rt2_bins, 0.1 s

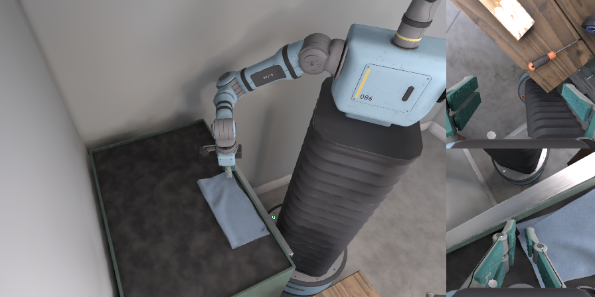R 252 -384 27, -16 6 -99, 94 31 -14, 16. L 552 212 158, 0 0 -100, 0 -100 0, 120. Camera 865 -209 833, -64 -21 -74, -34 94 3

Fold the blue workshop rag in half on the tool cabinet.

0 125 126 128 128 128 128 222 128 128 128 128 128 128 0
